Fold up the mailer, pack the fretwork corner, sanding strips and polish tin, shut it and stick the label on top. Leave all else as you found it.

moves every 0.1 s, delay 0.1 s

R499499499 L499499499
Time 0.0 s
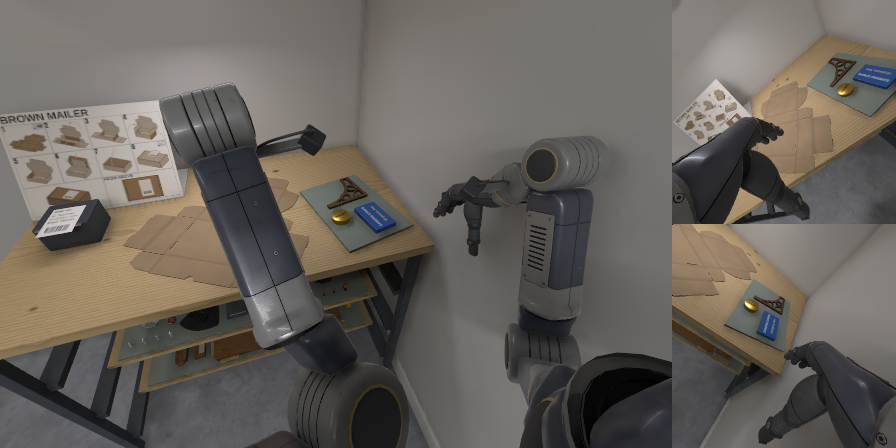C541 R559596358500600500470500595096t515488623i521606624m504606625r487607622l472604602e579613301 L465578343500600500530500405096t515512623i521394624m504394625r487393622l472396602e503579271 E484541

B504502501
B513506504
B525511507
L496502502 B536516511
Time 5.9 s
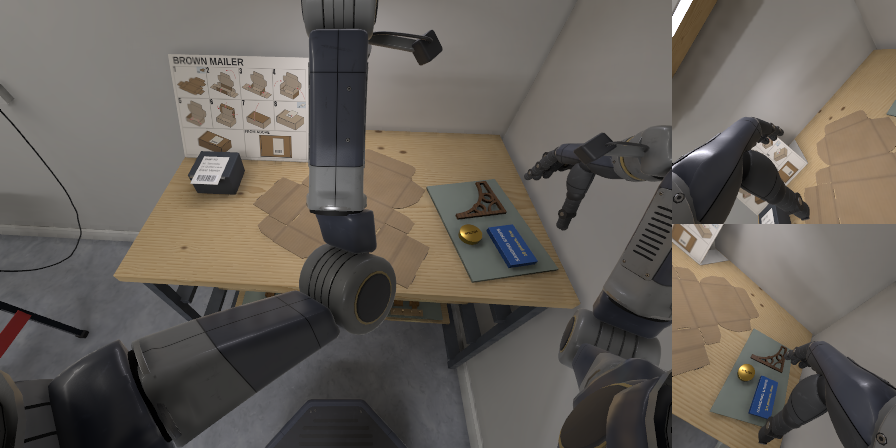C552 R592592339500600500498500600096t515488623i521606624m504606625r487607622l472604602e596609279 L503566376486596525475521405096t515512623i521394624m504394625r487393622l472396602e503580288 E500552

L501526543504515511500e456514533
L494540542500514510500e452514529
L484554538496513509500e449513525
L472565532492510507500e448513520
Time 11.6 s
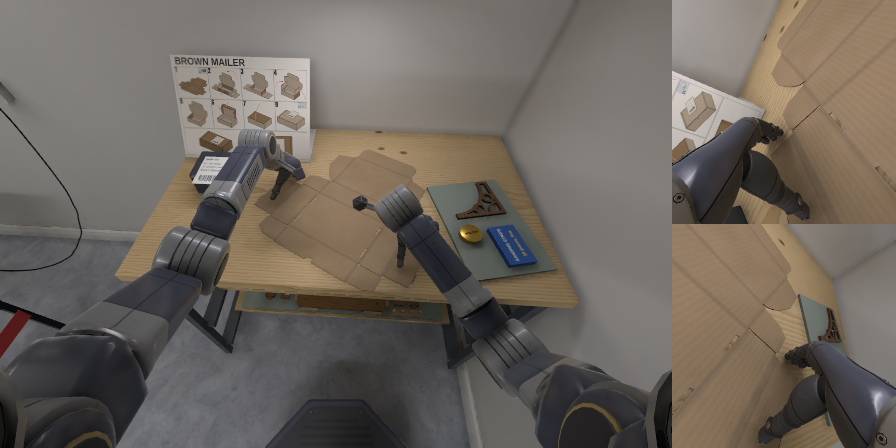C552 R546651351512597480554510583096t515488623i521606624m503607624r487607622l472604602e571622280 L460651404477597502451490414096t515512623i521394624m503394625r487393622l472396602e444597306 E500552

R498500493497496502500i501498501m501497502 L490501480497496501500
R503501496498492501500m502495502 L488501473498492501500m501504501
R505501499498490501500m502495502 L488501470498491501500m501504501
R505502500498490501500m502496501 L489501470498490501500i501501501m501504501
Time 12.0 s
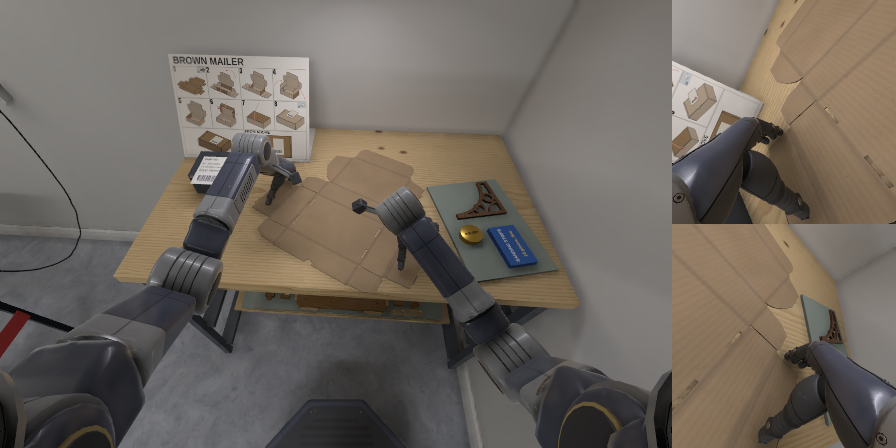C552 R545650348513597480550511586096t515488623i521606624m503608625r487607622l472604602e572623277 L456651396476597500456489411096t515512623i521393624m504391625r487393622l472396602e439606298 E500552

R505502502498490501500m502497501 L491502471498490501500m501504501
R504502503498490501500m502499500 L491502472498490500500
R503502503499490501500m502501500 L491502472498490500500m500503500
R502502503499490501500i500501500m502504500 L492502471498490501500
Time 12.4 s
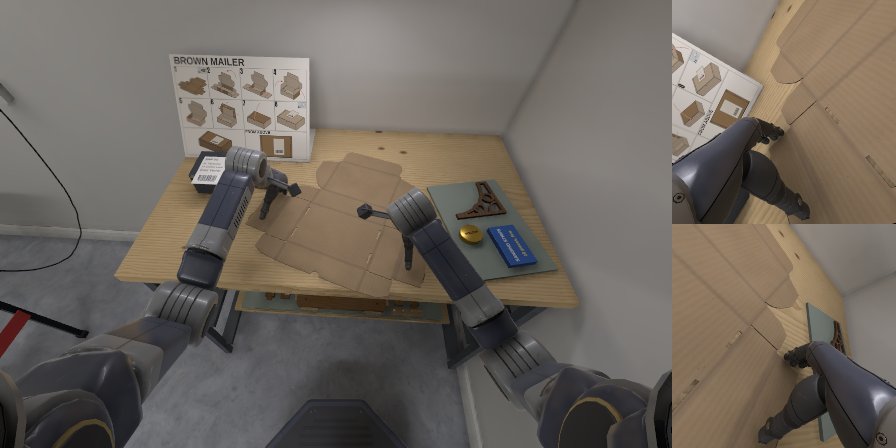C552 R548650349516597481537512592096t515488623i521605625m504601626r487607622l472604602e574624275 L453650384477597496469489406096t515512623i522395625m505394626r487393622l472396602e437615289 E500552

R502502503499490501500m502505500 L492502470498490501500
R502502503499490501500m502506499 L493502470498490500500i500499500
R502502503499490501500i500502499m501507499 L494502470498490500500m500500501
R500502504499490501500m501507499 L494502470498490501500i499500500
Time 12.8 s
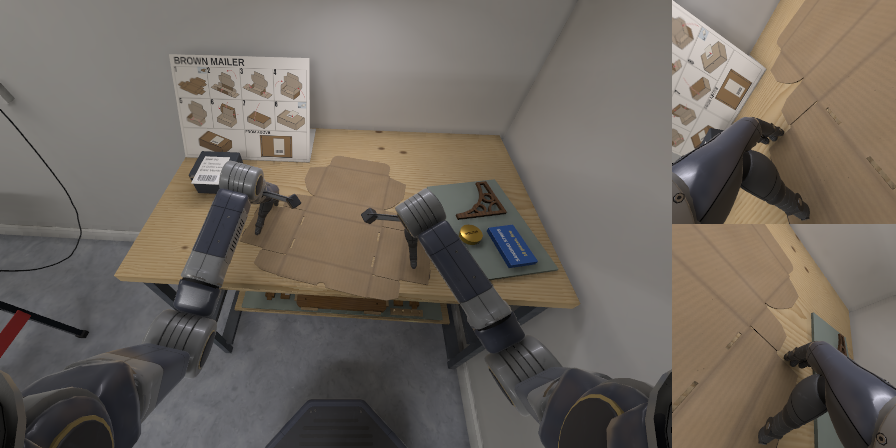C552 R549650351518597483523512596096t515488623i521604625m505602626r487607622l472604602e575624273 L450651372478597492483489402096t515512623i522395624m504395625r487393622l472396602e437622280 E500552

R500502504499490501500i500503499 L495502469498490501500
R499502503498490500500i501505498m501504499 L495503469498491500500m500502500
R499502502498492500500 L496503474498492500500
R499502502499494501500i501504499m501503500 L497502481498494500500m500503500
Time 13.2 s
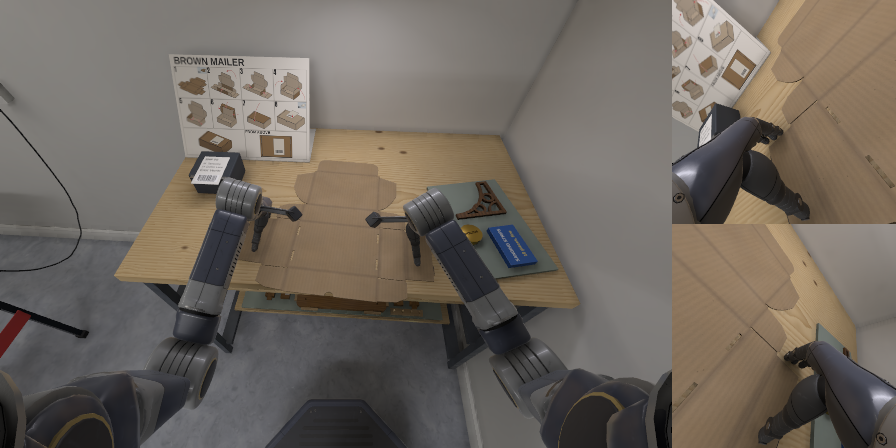C552 R549650353520597486509513599096t515488623i521605625m504607625r487607622l472604602e577624273 L448651360479597490497489401096t515512623i521394624m504392625r487393622l472396602e439627270 E500552

R499502501499496501500 L498502489
Rm500501500 L499502495498498500500m500503501
L499502498
Rm501501500 Li500502501
